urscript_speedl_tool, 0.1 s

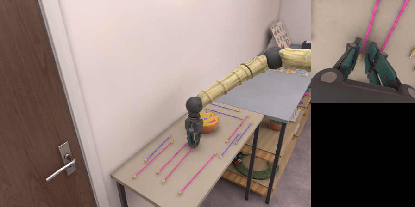R 145 816 1032, -2 100 -2, -81 0 59, 19. Base. Camera 847, -4 48 88, 100 8 0

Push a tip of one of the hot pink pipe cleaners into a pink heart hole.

speedl(in_tool([0.000, 0.000, 0.000, 0.00, 0.00, 0.00]), a=5)
rq_move(212)
set_base([0.000, 0.000, 0.00])
